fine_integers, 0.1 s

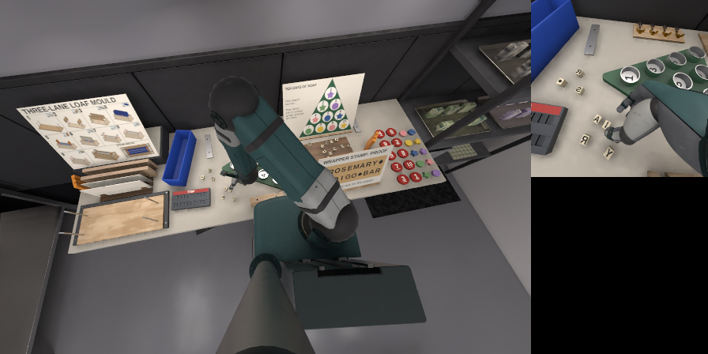R 299 322 61, -32 51 -80, 88 -17 -45, 22, tips 16 22 124, 14 76 126, 6 44 74. Base. Head -3 68. Camera -4 171 893, 37 -2 -93, -5 -100 0
29940,32229,6103,-20119,-14877,-642,2234,1560,2236,12412,1422,7572,12583,633,4367,7391,0,0,0,-461,11872

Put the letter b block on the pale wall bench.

32030,28440,8163,-20594,-14741,-908,2045,1572,2304,12421,1523,7113,12557,638,4368,7441,-6,0,4,-469,11865
